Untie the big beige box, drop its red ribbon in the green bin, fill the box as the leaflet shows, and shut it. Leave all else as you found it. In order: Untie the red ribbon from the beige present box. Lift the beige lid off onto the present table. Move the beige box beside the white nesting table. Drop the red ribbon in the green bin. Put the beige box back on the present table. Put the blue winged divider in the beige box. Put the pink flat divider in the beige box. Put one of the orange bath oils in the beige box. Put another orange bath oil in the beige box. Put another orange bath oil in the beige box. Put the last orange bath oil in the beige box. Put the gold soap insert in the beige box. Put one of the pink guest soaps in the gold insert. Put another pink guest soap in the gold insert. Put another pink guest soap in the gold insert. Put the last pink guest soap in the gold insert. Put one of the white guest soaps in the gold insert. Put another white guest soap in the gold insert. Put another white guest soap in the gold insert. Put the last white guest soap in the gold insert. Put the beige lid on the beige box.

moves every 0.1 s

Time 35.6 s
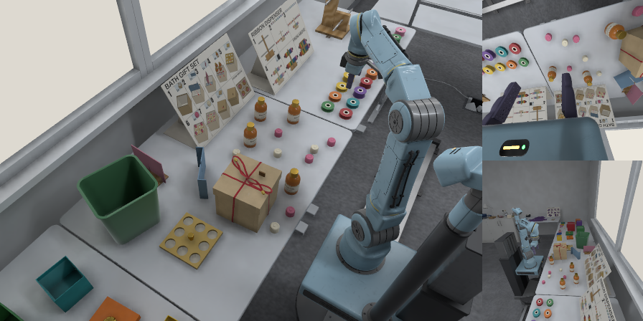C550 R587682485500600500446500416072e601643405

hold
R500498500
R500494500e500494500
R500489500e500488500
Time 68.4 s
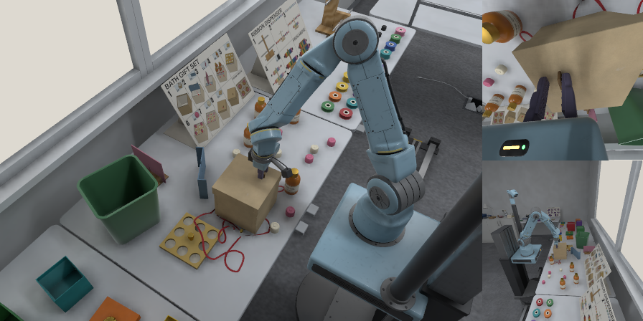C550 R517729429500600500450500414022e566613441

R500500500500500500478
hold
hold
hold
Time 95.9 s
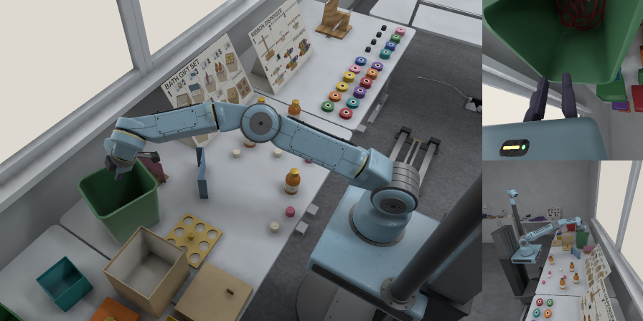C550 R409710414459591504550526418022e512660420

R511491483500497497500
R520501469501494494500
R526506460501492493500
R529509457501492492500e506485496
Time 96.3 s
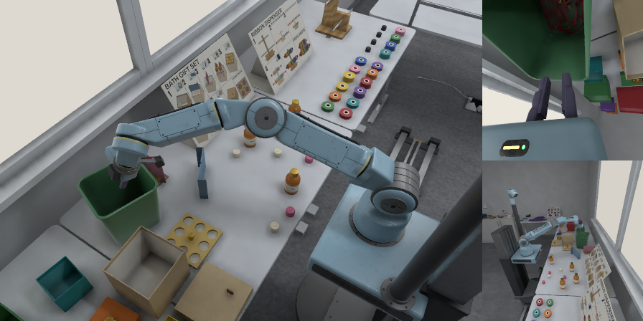C550 R417709402466594502559523422019e514653418

R529510456501492491500e505490494
R529510456501492492500
R530511456501491492500
R530510456501491491500
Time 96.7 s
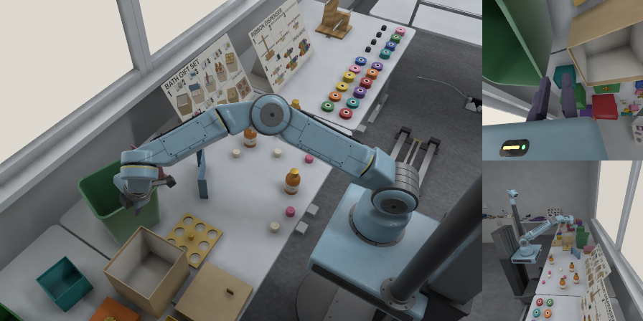C550 R430713383477597500570517431019e516648415

R529510456501492491500
R529510456501492492500
R529510457501491492500
R529510456501491491500e496503481
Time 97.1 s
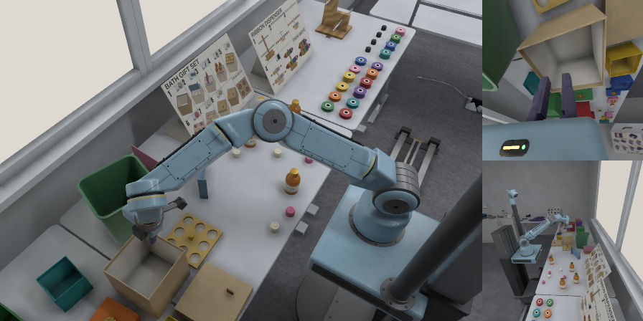C550 R443718364490599500580508441019e515646406

R527510459500492492500
R524511465500493493500
R516512476501495495500
R507514488
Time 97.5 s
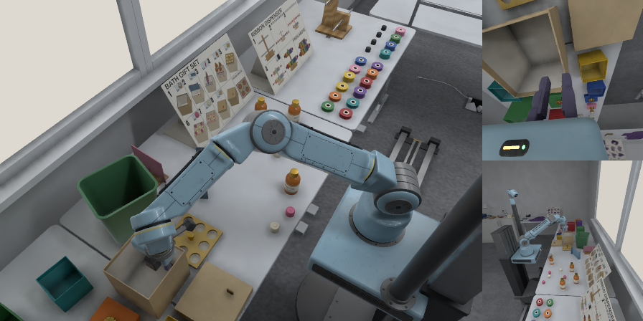C550 R453722349500600500586500449019e513648399

R502510498
hold
hold
hold
hold
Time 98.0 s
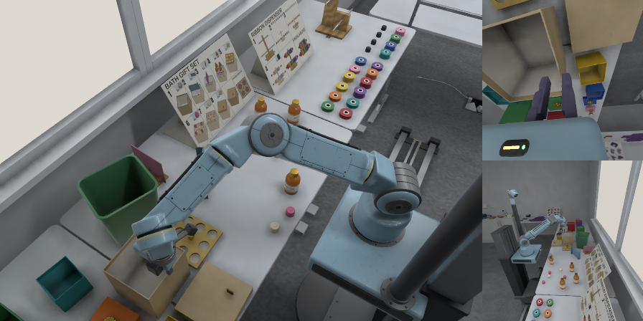C550 R453725349500600500586500449019e513649399

R500506500
R499512500
R499519500
R499523500
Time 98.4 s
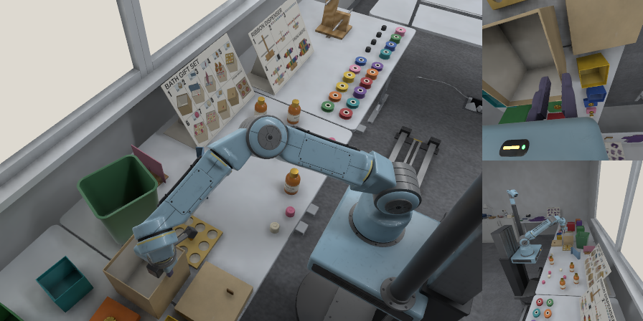C550 R453730349500600500586500450019e512651399

R499521501
R498515501
R498509501
R497506502
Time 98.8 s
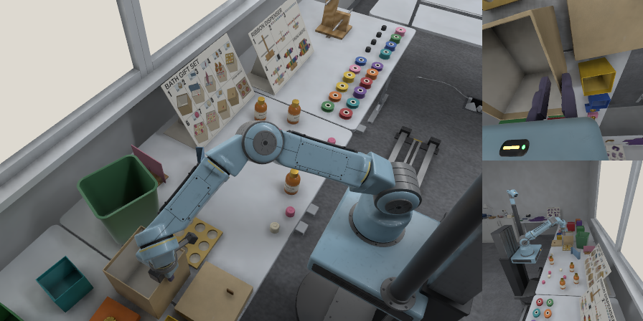C550 R452737349500600500586500450019e510655398

hold
hold
R500500500500500500481
hold
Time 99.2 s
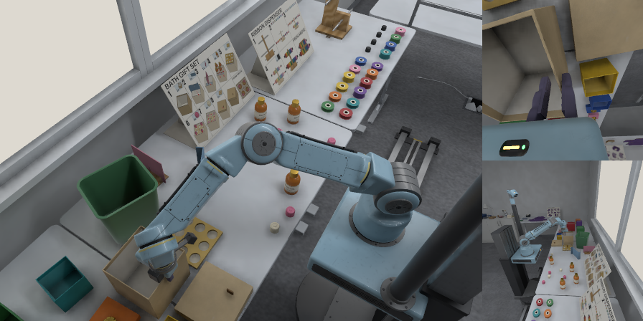C550 R452737349500600500586500449019e510656399

hold
hold
hold
hold
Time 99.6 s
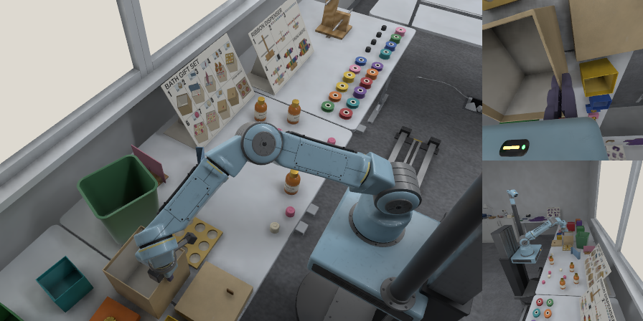C550 R452737349500600500586500449002e510656399

hold
hold
R500492500e501498503
R501481501
R505467505
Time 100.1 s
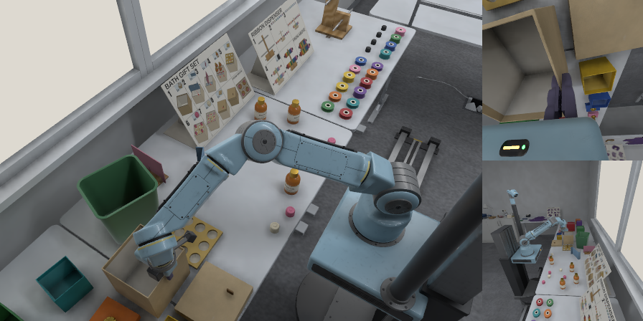C550 R452735349500600500586500449002e510655399

R512460511
R524469523
R534485533500499500500
R538496539500499500500e525474541
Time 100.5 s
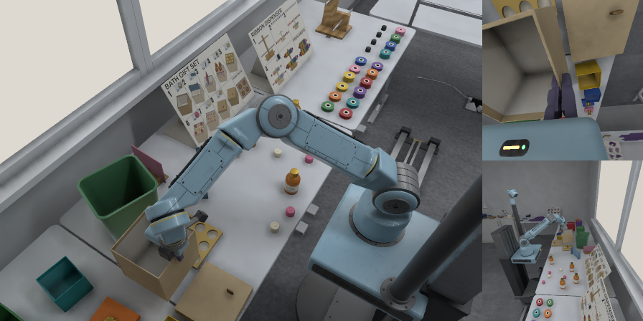C550 R462722359500600500587500450002e519641409

R539499539e526477539
R540500539e528477536
R540500539500499500500e530478532
R539501538e531480529
